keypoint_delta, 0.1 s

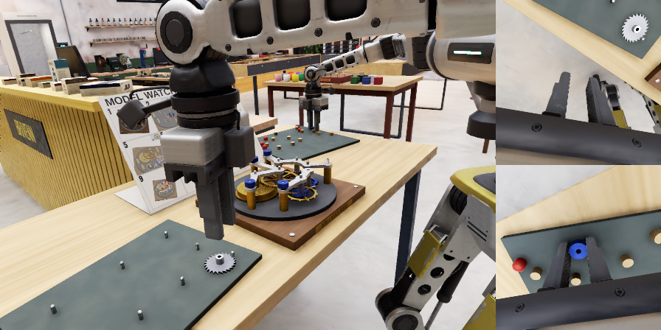R 238 337 1260, 0 100 0, 60 0 -80, 21. L -47 196 334, 0 100 0, 39 0 92, 22. Base. Camera 363, -3 36 93, 100 7 0

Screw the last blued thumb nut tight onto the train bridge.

R500464497511501484486501517 L500500500500500500500500500 B500500500
